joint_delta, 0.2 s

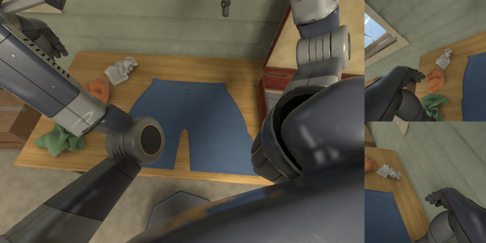R joints 59 86 -39 92 70 -107 17, 493 -343 1265, -1 0 -100, 100 4 -1, 96, tips 15 -10 124, 21 103 125, 4 104 125, -12 104 122, -28 102 103. L joints -50 74 34 101 -50 -115 -25, 486 66 1224, 0 0 -100, -99 13 0, 96, tips 15 10 123, 21 -104 125, 4 -104 125, -12 -104 122, -28 -102 103. Torso joints 656. Base. Head -29 60. Camera 92 -34 1500, 43 -24 -87, -48 -88 0

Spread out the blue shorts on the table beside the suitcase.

R501498456496508550500499t500502501i500499500m500498500r500498500l500500500 L492513532508508499433499t500497501i500501501m500503500r500502500l500500500 B500500500 E500500
